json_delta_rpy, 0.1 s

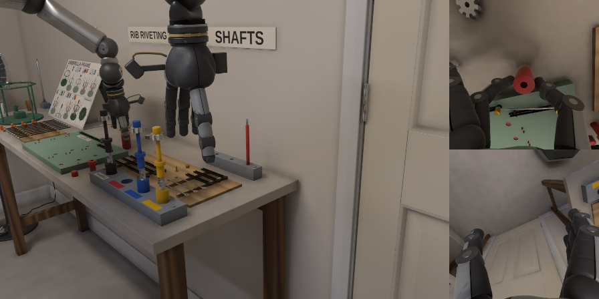R 483 -372 274, 0 0 -100, 0 100 0, 126, tips 0 -75 145, 23 74 147, 0 74 147, -23 74 147. L 448 500 50, 10 5 -99, 3 -100 -5, 28, tips 0 24 145, 23 -100 131, 0 -22 147, -23 -103 129. Base. Camera 325 -989 465, 30 90 -32, 94 -33 -4

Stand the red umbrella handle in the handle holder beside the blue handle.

{"left": {"position": {"x": -0.1, "y": 0.1, "z": 0.9}, "grip": 0.10, "index": {"index_x": 0.0, "index_y": 1.4, "index_z": 1.3}, "middle": {"middle_x": 0.0, "middle_y": 2.1, "middle_z": -1.3}, "ring": {"ring_x": 0.0, "ring_y": 1.0, "ring_z": 1.0}}}
